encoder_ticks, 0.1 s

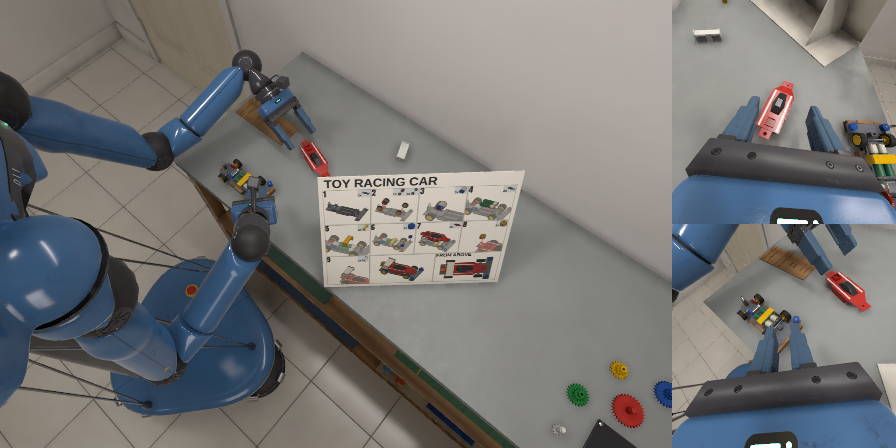R joints -9 -14 138 40 -84 139, 399 -22 101, 41 71 -57, 87 -50 0, 20. L joints 4 24 87 57 -99 109, 591 68 75, 10 -82 -57, -99 -13 0, 66. Torso joints 557. Base. Camera 254 -555 1002, 25 35 -90, 79 -61 -2
1951,1888,3623,2509,1088,3633,20,2095,2317,3040,2692,919,3290,66,557,0,0,2048

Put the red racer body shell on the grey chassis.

1952,1884,3625,2502,1089,3633,20,2067,2375,2936,2699,892,3209,66,557,0,0,2048
